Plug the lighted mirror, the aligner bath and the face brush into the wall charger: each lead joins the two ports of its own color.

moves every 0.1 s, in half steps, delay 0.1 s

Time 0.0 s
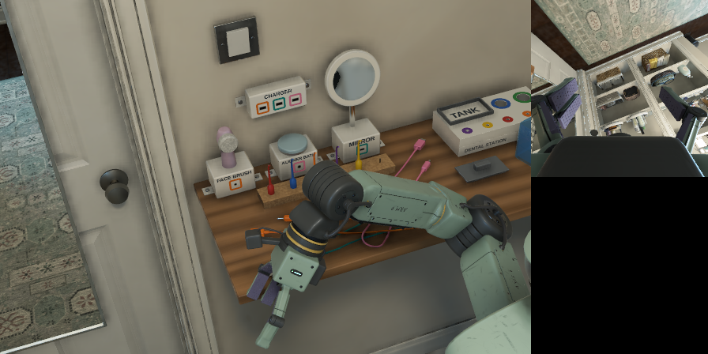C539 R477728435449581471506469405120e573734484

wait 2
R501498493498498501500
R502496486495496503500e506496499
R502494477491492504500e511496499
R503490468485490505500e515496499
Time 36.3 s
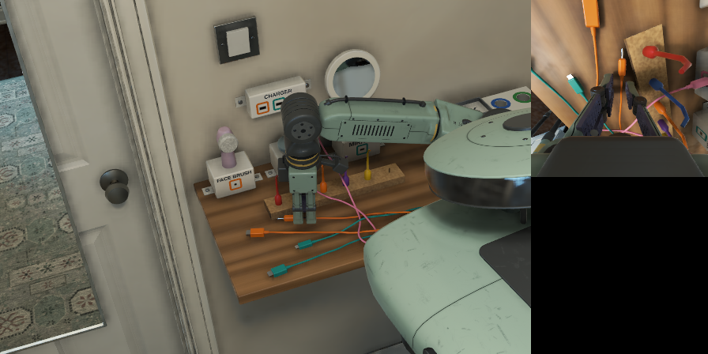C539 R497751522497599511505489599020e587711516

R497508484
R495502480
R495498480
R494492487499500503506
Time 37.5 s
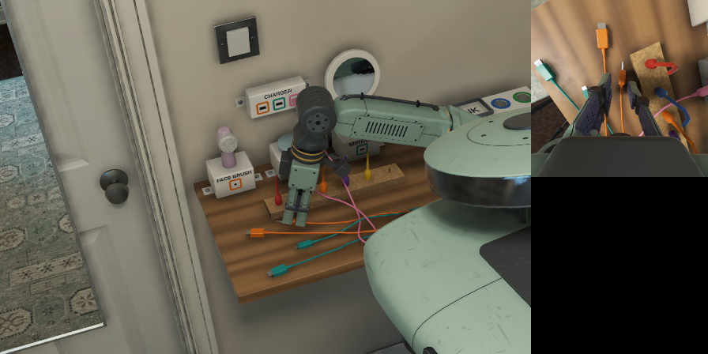C539 R493748520479598502511500599026e591717516

R500500500
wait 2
R502508504500504500497
R503516505500508500500
R502522504500508500500
R501520502
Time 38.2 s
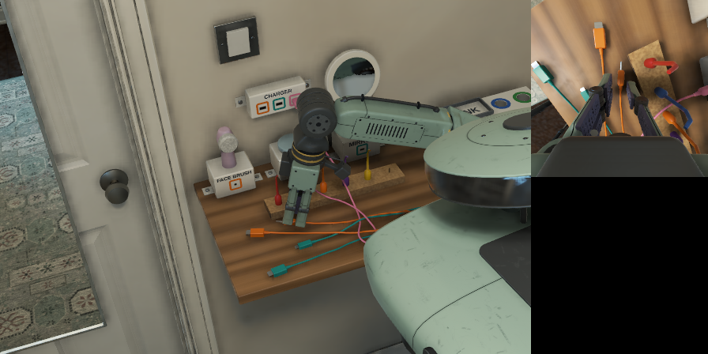C539 R493750521479598503515500599023e592718516

R500514500
R500510500
hold
R500506500500500500477
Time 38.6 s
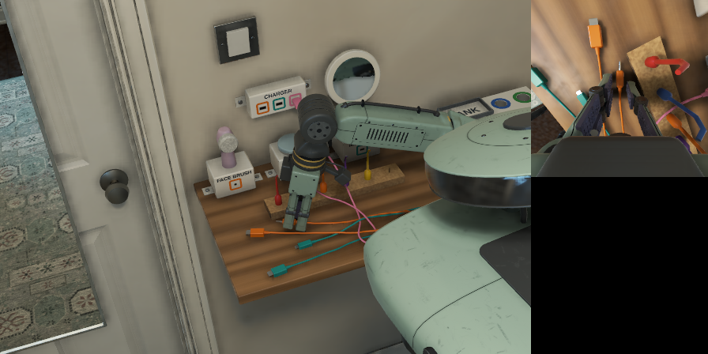C539 R493752521479598503516500599023e592719516

hold
hold
hold
hold
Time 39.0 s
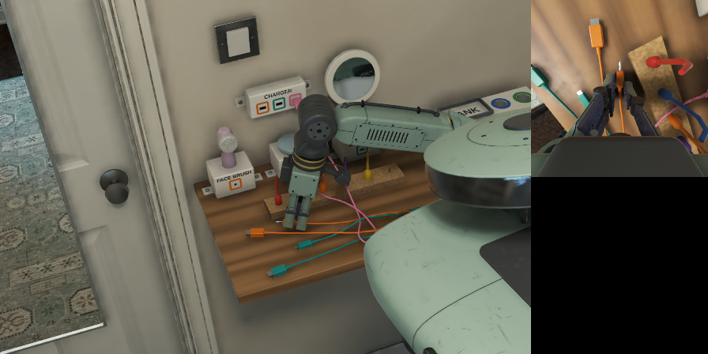C539 R493752521479598503516501599012e592719516

hold
hold
hold
hold
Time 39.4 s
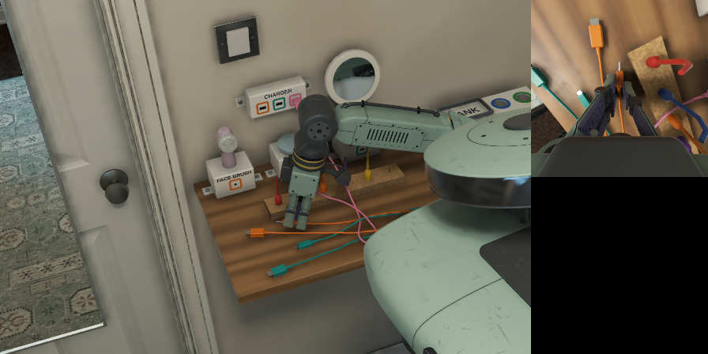C539 R493752521479598503516500599011e592719516

hold
R495488498
R486472493500504500500
R469464490500518500500e470458503
R455466490500534500500
R442476494500554500500
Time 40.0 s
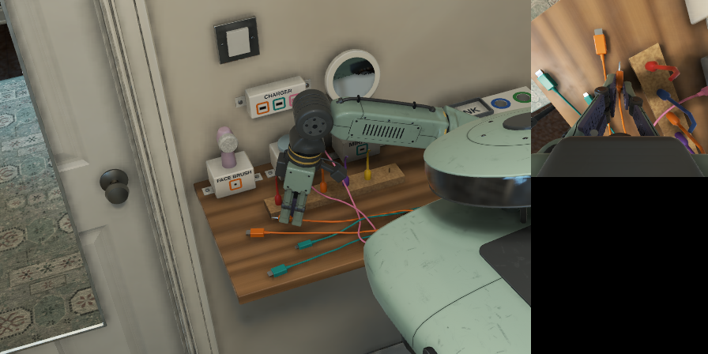C539 R489747519479598505524500597011e587712516

R436484501500570500500
R438494514501576502500e426464508
R441500525501578502500e425478511
R450508539501576502500
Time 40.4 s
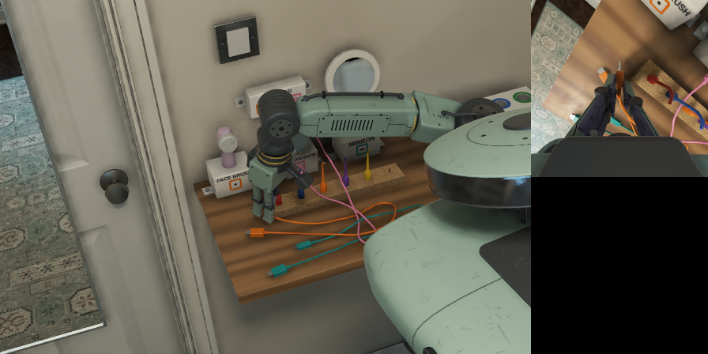C539 R476744521484598514569500573011e571703518

R461512549500572500500
R470512554500554500500
R479508554503536501500
R486504542503518501500
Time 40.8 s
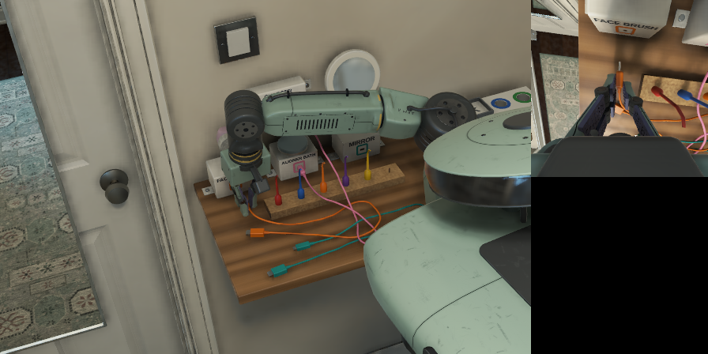C539 R467746531493598519594500535011e560701519

R492502526e491498500
R497500512e496496497
R499500507500500500500
hold
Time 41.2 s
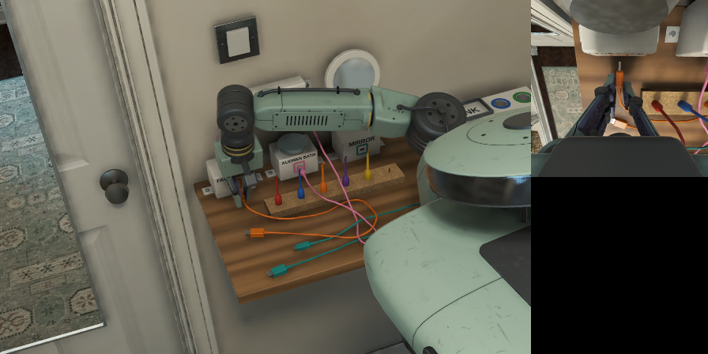C539 R466747536493598521595500531011e559701518

hold
hold
hold
R499502503
R496502506
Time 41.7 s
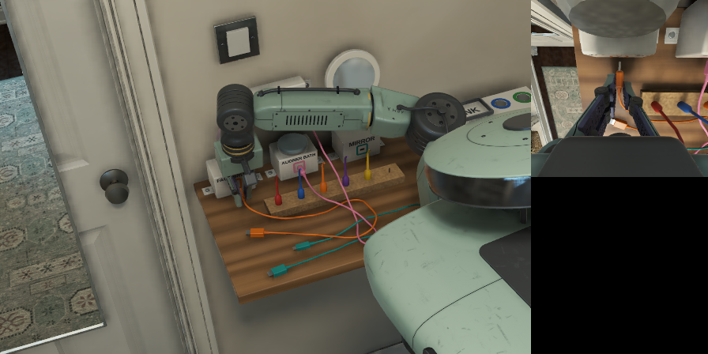C539 R466747536494598521595500530011e559701518

R495502509
R496500511
R496500511
R496500511
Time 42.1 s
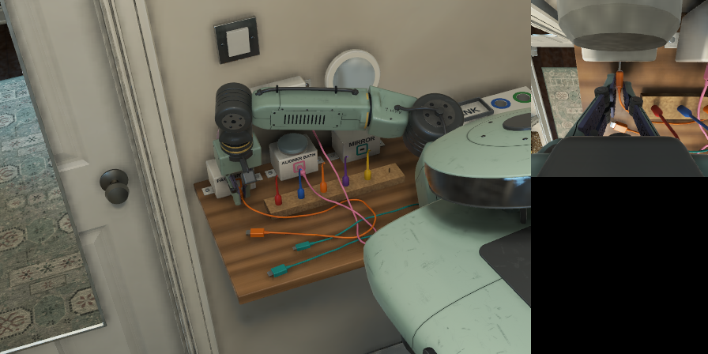C539 R465747538494598520595500531011e558701519

hold
hold
hold
R497502508
R496502515503500501500
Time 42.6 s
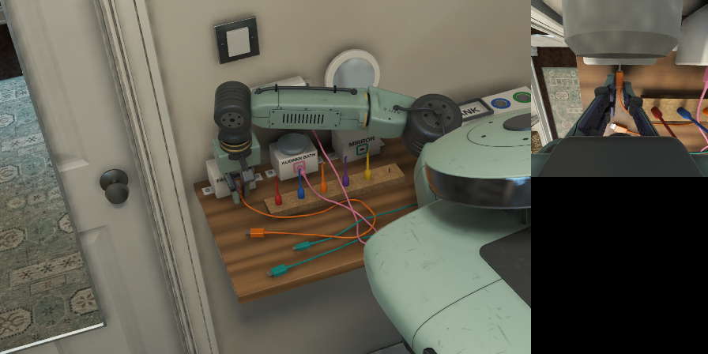C539 R465747539494598520595500531011e557702519

R495502518
R495502518
R494502520504500503500
R493504523506500504500
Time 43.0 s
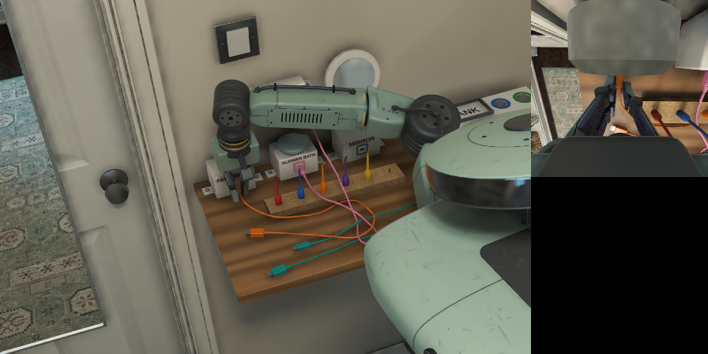C539 R464747541494598520595500531011e556702519

R496504520
R495504518505502502500
R498502510503502501500
R500502504
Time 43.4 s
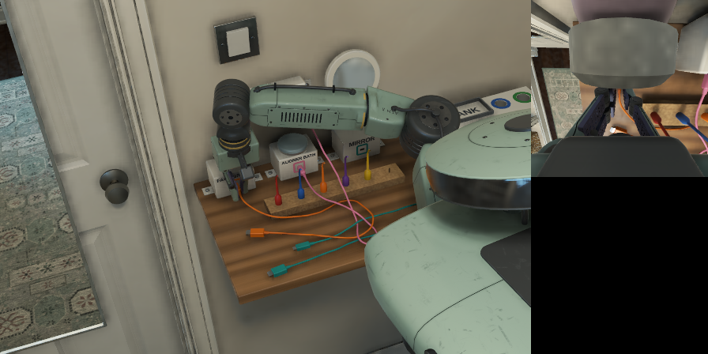C539 R464747541494598521595500531011e556702519

R501502502
R501502502
R501502502500502500500
hold
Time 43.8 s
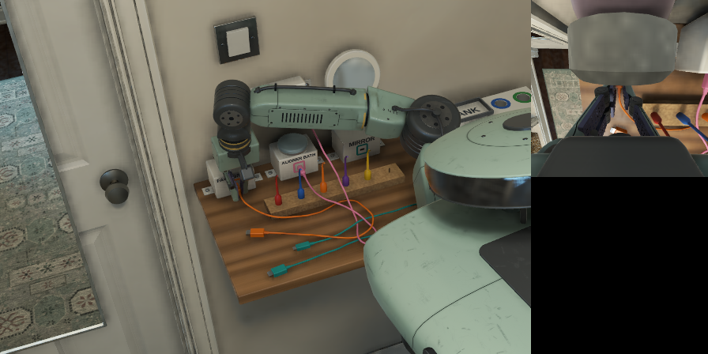C539 R464747541493597521595500531011e557702519

hold
hold
R501502502500500500515
hold
hold
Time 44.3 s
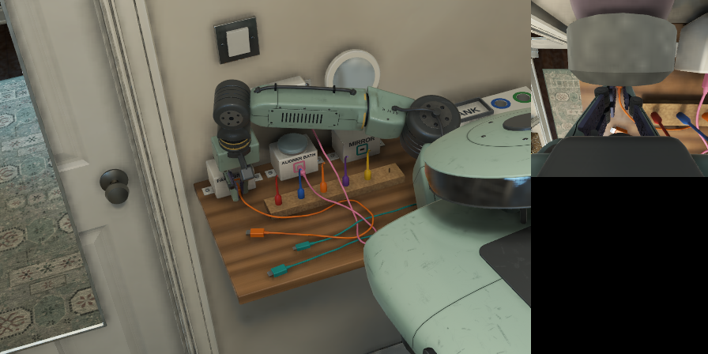C539 R464747541493598521595500531016e557703519

hold
hold
hold
R501492493e502486495
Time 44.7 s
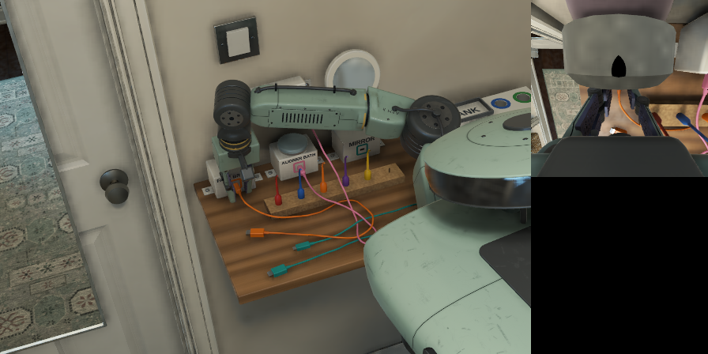C539 R464747541493598521595500531026e557703519

R504480485e504482494
R507472477500498500500e508486494
R510472469500492500500e510486493
R510476464499480498505
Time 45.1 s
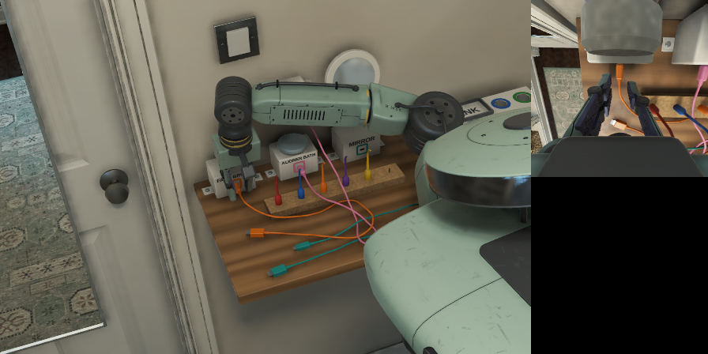C539 R465742537492597521594500533026e559699518

R511480462497462499500
R513488463495446498500
R517492461496434497500e528522507
R518496458496428497500e525522506
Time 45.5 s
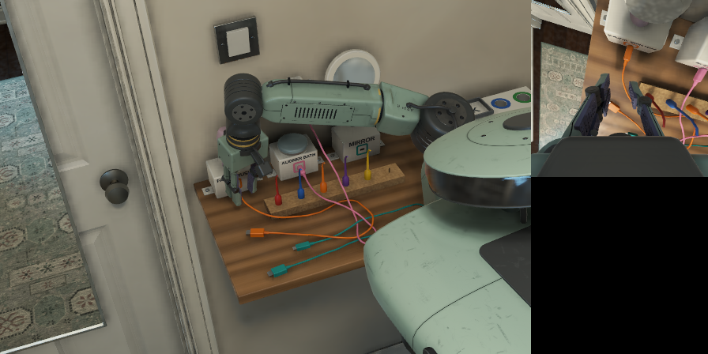C539 R468739529487598515576500565031e564702519

R518500458496430495500e519528509
R520504462496430495500e515530508
R522508463497432495500e515530508
R523512469498442496500e517530508
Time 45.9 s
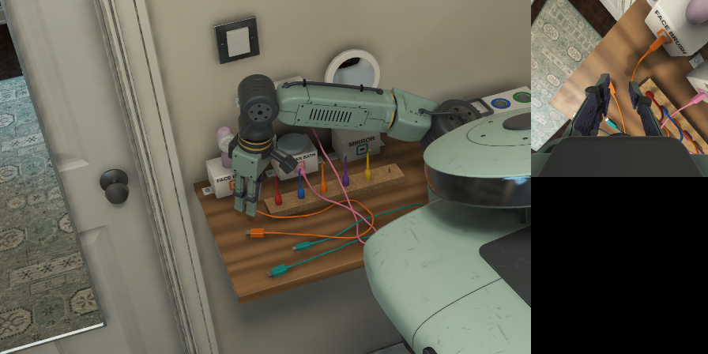C539 R472739521484599507539500592031e567706520

R521514475498458496500e511524506
R517516481499474498500e514516502
R511512486499488498500e512510501
R507506492
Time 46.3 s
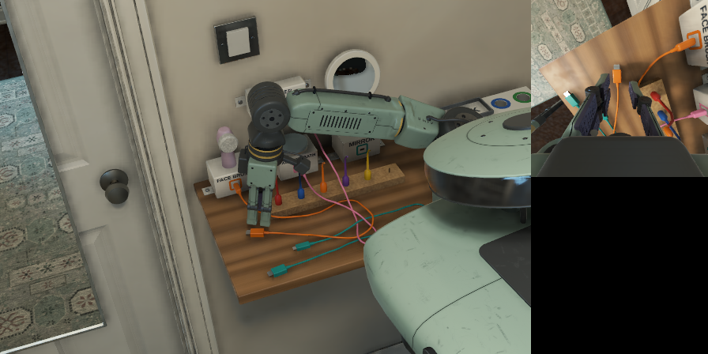C539 R476742516485599502512500599031e571712521

R505504496
hold
hold
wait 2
R496514502500498500500
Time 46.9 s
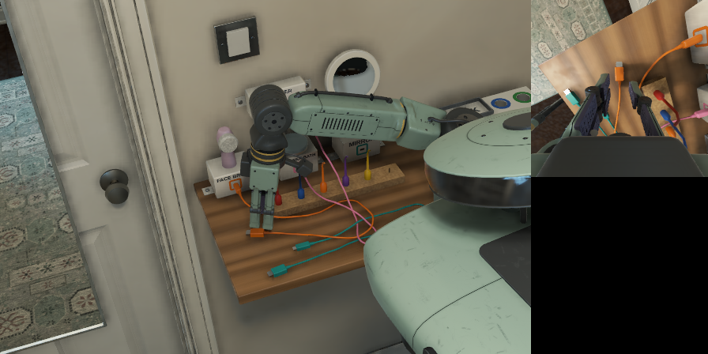C539 R477743515485599502512500599031e571712521

R492530502
R494540501500498500500
R498538501
R501526502
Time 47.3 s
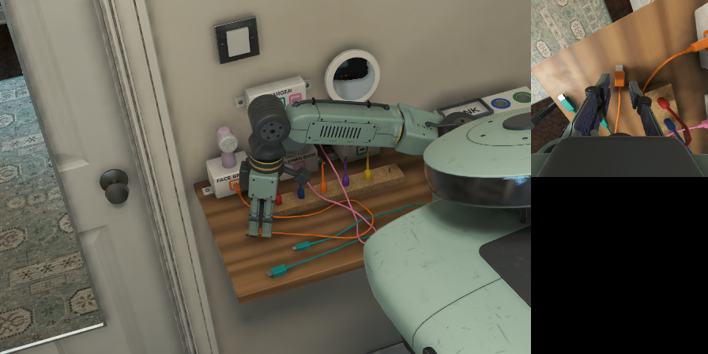C539 R476750515485599502511500599031e571716522

R500516500
hold
hold
R500500500500500500469
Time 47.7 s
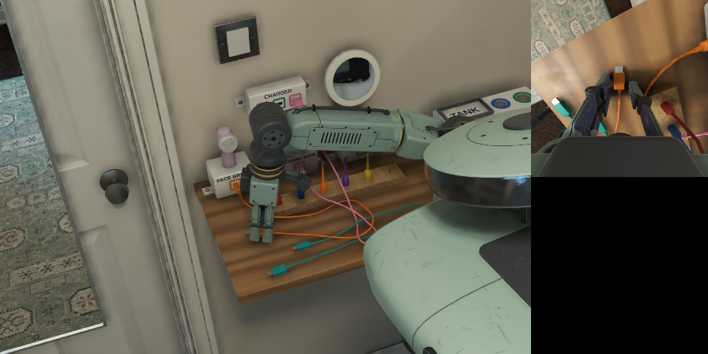C539 R476752515485599501511500599031e571717522

hold
hold
hold
hold
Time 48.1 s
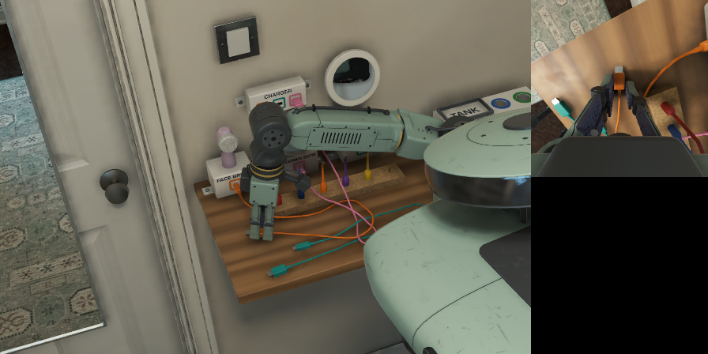C539 R476752515485599501511500599017e571717522

hold
hold
hold
hold
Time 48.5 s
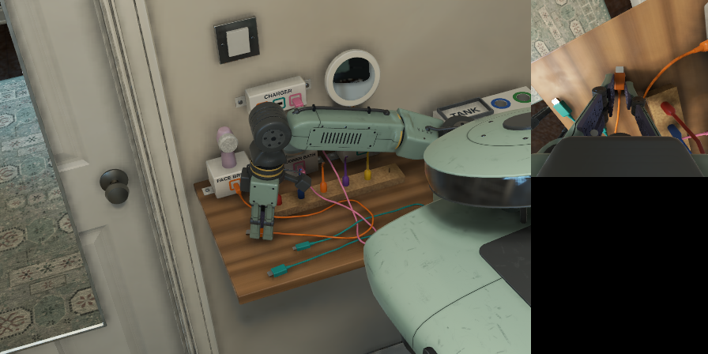C539 R476752515485599501511500599016e571717522

hold
R501482497
R503460496501502502500e504476494
R508436494508508507500e516462488
R515422495516520515500e533456480
R524412500524536524500e557452471
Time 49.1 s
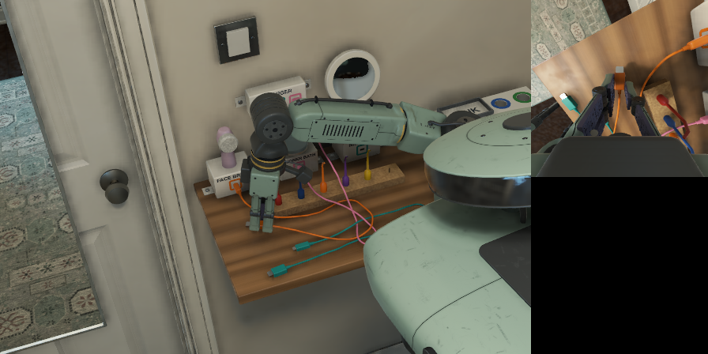C539 R477744515483598504513498599016e572713521

R532410507529548533500e569454463
R537412518523558535500e567458460
R538418533515562533500e555460461
R532426554499566522500e529456467
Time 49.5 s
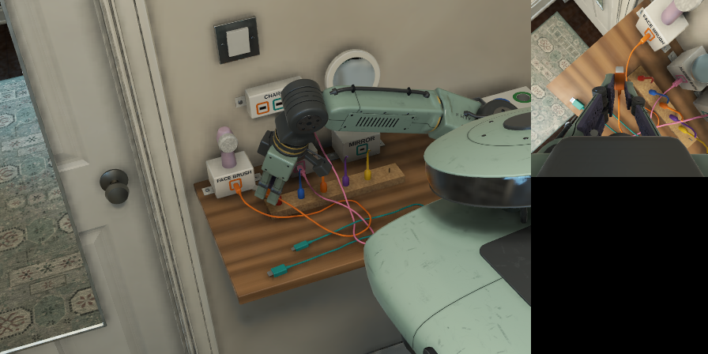C539 R484723517467589533552488584016e588701512

R525440568485564511500
R512460581471562500500
R499474587463558491500
R489486589461548483500
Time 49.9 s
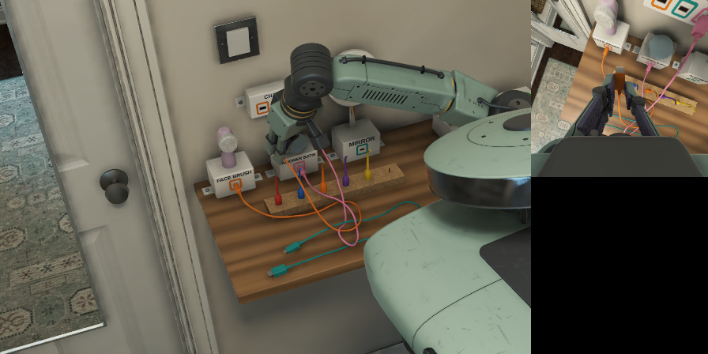C539 R488712532479592533585501552016e581692510

R482494588466538483500
R480498580476522487500e413488512
R483500568489508492500e435494508
R487500544498500496500e462500504
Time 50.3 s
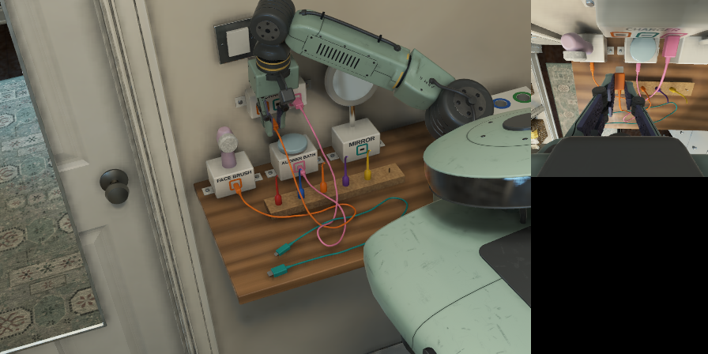C539 R485710550495599514595501530016e563689512

R491502524
R494502511
R498502505
hold
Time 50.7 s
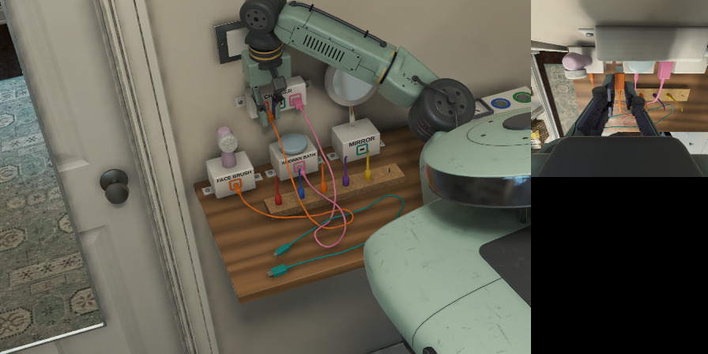C539 R483710555496599514595500531016e560690513

hold
hold
R497502504
R496502506
R495502509
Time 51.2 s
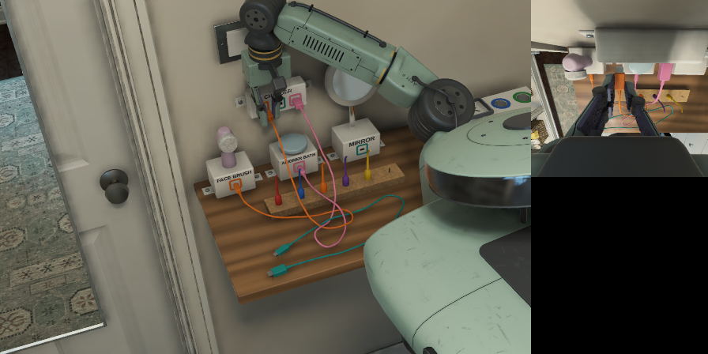C539 R483711555496599514595500531016e559690513

R496500511
R497500512
R497500512
hold
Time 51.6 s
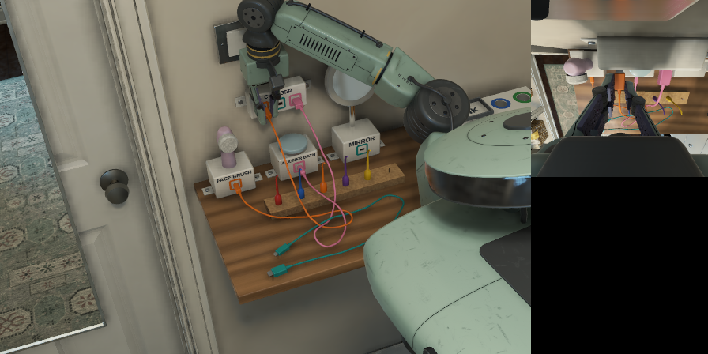C539 R482711557496599513595500531016e557690513

hold
hold
R498502510
R497502512
hold
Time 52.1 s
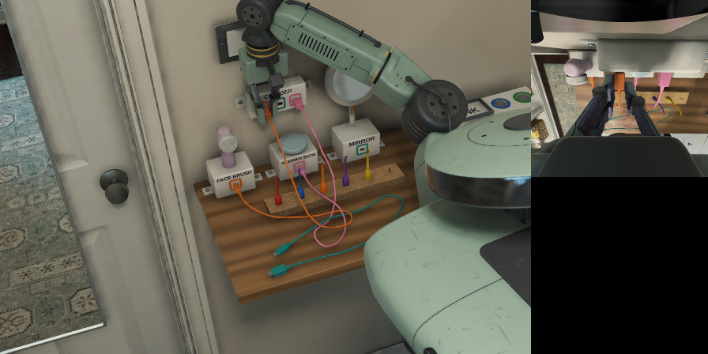C539 R482711558496599513595500531016e556690513

hold
hold
R496502515
R493502519505500502500
R493504523508500503500
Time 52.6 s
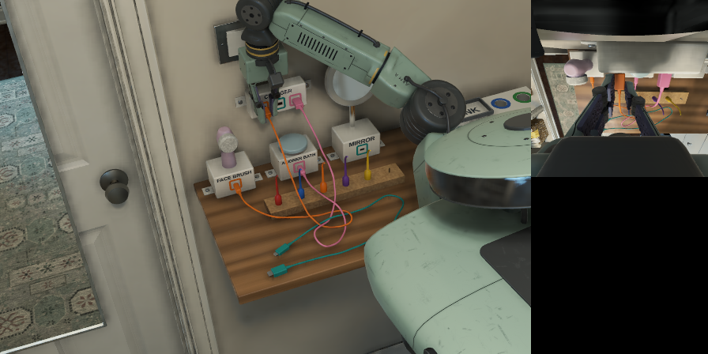C539 R482710558496599512595500531016e556690513

R492504526
hold
hold
R496504511
